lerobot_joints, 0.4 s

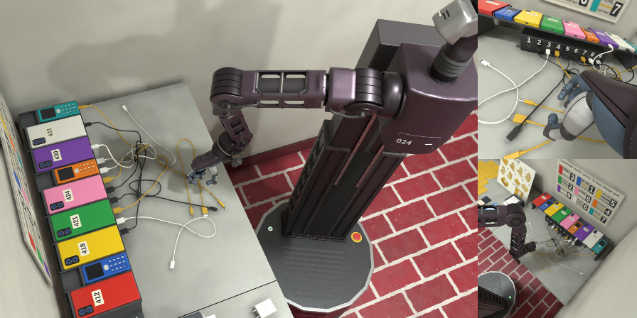R joints -20 81 -81 99 -36 -64 -144, 91 -504 70, 42 3 -91, 8 -100 0, 16, tips 14 20 90, 14 59 91, 6 37 62, -8 34 55, -18 33 50. Torso joints 841. Base. Camera 853 -526 1450, -53 8 -84, -5 99 12
{"j1.pos": -20.2, "j2.pos": 81.3, "j3.pos": -81.0, "j4.pos": 98.8, "j5.pos": -36.1, "j6.pos": -64.2, "j7.pos": -143.6, "grip.pos": 20, "thumb_x.pos": 13.9, "thumb_y.pos": 19.5, "thumb_z.pos": 90.4, "index_x.pos": 14.1, "index_y.pos": 59.2, "index_z.pos": 91.4, "middle_x.pos": 5.6, "middle_y.pos": 36.9, "middle_z.pos": 62.0, "ring_x.pos": -8.1, "ring_y.pos": 34.1, "ring_z.pos": 55.2, "little_x.pos": -17.9, "little_y.pos": 32.8, "little_z.pos": 50.3, "t1.pos": 840.6, "forward.pos": 0.0, "left.pos": 0.0, "turn_left.pos": 0.0}

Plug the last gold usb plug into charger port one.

{"j1.pos": -20.3, "j2.pos": 81.3, "j3.pos": -81.9, "j4.pos": 93.7, "j5.pos": -48.1, "j6.pos": -60.7, "j7.pos": -143.4, "grip.pos": 20, "thumb_x.pos": 13.5, "thumb_y.pos": 19.0, "thumb_z.pos": 90.4, "index_x.pos": 13.8, "index_y.pos": 58.8, "index_z.pos": 91.3, "middle_x.pos": 5.5, "middle_y.pos": 36.3, "middle_z.pos": 61.6, "ring_x.pos": -8.1, "ring_y.pos": 34.0, "ring_z.pos": 54.8, "little_x.pos": -17.6, "little_y.pos": 32.7, "little_z.pos": 49.8, "t1.pos": 840.6, "forward.pos": 0.1, "left.pos": 0.0, "turn_left.pos": 0.0}
